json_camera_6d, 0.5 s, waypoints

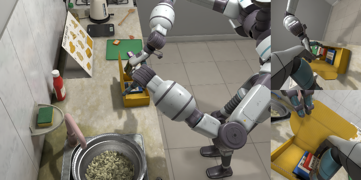R 6 -93 1637, -2 71 70, -98 12 -15, 50, tips 22 21 153, 29 91 154, 5 92 155. L -30 -33 1410, -55 43 72, -32 69 -65, 119, tips 21 14 152, 30 -130 154, 5 -130 154. Base. Camera 2112, 1 -70 -71
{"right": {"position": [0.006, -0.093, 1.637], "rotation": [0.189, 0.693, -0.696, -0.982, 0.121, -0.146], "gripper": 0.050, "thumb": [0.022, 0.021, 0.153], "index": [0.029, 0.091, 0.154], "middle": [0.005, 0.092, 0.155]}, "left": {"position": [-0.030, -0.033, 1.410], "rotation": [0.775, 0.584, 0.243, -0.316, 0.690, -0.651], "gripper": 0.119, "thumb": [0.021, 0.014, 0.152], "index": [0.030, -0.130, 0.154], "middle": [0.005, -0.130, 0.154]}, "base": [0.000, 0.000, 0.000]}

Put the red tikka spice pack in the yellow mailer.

{"right": {"position": [-0.004, -0.039, 1.679], "rotation": [0.160, 0.702, -0.694, -0.987, 0.098, -0.128], "gripper": 0.035, "thumb": [0.022, 0.032, 0.152], "index": [0.030, 0.085, 0.154], "middle": [0.006, 0.088, 0.154]}, "left": {"position": [-0.030, -0.033, 1.411], "rotation": [0.775, 0.584, 0.243, -0.316, 0.691, -0.651], "gripper": 0.119, "thumb": [0.022, 0.013, 0.152], "index": [0.029, -0.129, 0.154], "middle": [0.005, -0.130, 0.154]}, "base": [0.000, 0.000, 0.000]}
